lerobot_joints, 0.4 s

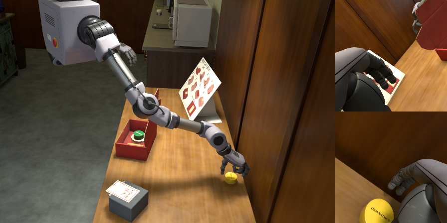R joints 11 42 49 34 -35 15, 430 -709 830, 0 0 -100, 80 -60 0, 77, tips 15 1 124, 25 93 125, 5 93 125, -11 41 66, -27 38 59. L joints -2 33 130 77 -77 -39, 400 192 1050, 12 -32 -94, -32 88 -34, 52, tips 15 -13 124, 24 -81 125, 5 -80 126, -14 -81 121, -35 -81 109. Torso joints 561. Base. Camera -517 -1427 1763, 53 69 -49, 81 -59 5
{"right_j1.pos": 11.4, "right_j2.pos": 41.8, "right_j3.pos": 49.1, "right_j4.pos": 34.4, "right_j5.pos": -34.6, "right_j6.pos": 15.1, "right_grip.pos": 80, "right_thumb_x.pos": 14.6, "right_thumb_y.pos": 0.9, "right_thumb_z.pos": 124.4, "right_index_x.pos": 24.7, "right_index_y.pos": 93.2, "right_index_z.pos": 125.2, "right_middle_x.pos": 5.0, "right_middle_y.pos": 92.9, "right_middle_z.pos": 124.9, "right_ring_x.pos": -11.4, "right_ring_y.pos": 40.6, "right_ring_z.pos": 65.8, "right_little_x.pos": -27.1, "right_little_y.pos": 37.6, "right_little_z.pos": 59.5, "left_j1.pos": -2.2, "left_j2.pos": 33.1, "left_j3.pos": 130.1, "left_j4.pos": 77.5, "left_j5.pos": -77.1, "left_j6.pos": -39.3, "left_grip.pos": 55, "left_thumb_x.pos": 14.9, "left_thumb_y.pos": -13.1, "left_thumb_z.pos": 124.4, "left_index_x.pos": 23.5, "left_index_y.pos": -80.7, "left_index_z.pos": 125.5, "left_middle_x.pos": 5.0, "left_middle_y.pos": -80.2, "left_middle_z.pos": 125.6, "left_ring_x.pos": -13.8, "left_ring_y.pos": -80.6, "left_ring_z.pos": 121.3, "left_little_x.pos": -35.1, "left_little_y.pos": -80.6, "left_little_z.pos": 109.2, "t1.pos": 560.6, "forward.pos": 0.0, "left.pos": 0.0, "turn_left.pos": 0.0}

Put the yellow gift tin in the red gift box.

{"right_j1.pos": 18.0, "right_j2.pos": 38.7, "right_j3.pos": 37.1, "right_j4.pos": 36.0, "right_j5.pos": -29.1, "right_j6.pos": 6.8, "right_grip.pos": 82, "right_thumb_x.pos": 14.7, "right_thumb_y.pos": 0.1, "right_thumb_z.pos": 124.3, "right_index_x.pos": 25.0, "right_index_y.pos": 93.8, "right_index_z.pos": 125.2, "right_middle_x.pos": 5.0, "right_middle_y.pos": 93.5, "right_middle_z.pos": 124.8, "right_ring_x.pos": -11.5, "right_ring_y.pos": 40.5, "right_ring_z.pos": 65.9, "right_little_x.pos": -27.4, "right_little_y.pos": 37.7, "right_little_z.pos": 59.1, "left_j1.pos": -2.2, "left_j2.pos": 33.1, "left_j3.pos": 130.1, "left_j4.pos": 77.5, "left_j5.pos": -77.1, "left_j6.pos": -39.3, "left_grip.pos": 55, "left_thumb_x.pos": 15.0, "left_thumb_y.pos": -13.1, "left_thumb_z.pos": 124.4, "left_index_x.pos": 23.6, "left_index_y.pos": -80.7, "left_index_z.pos": 125.5, "left_middle_x.pos": 5.0, "left_middle_y.pos": -80.2, "left_middle_z.pos": 125.6, "left_ring_x.pos": -14.0, "left_ring_y.pos": -80.4, "left_ring_z.pos": 121.3, "left_little_x.pos": -35.5, "left_little_y.pos": -80.4, "left_little_z.pos": 109.3, "t1.pos": 560.6, "forward.pos": 0.0, "left.pos": -0.1, "turn_left.pos": 0.0}
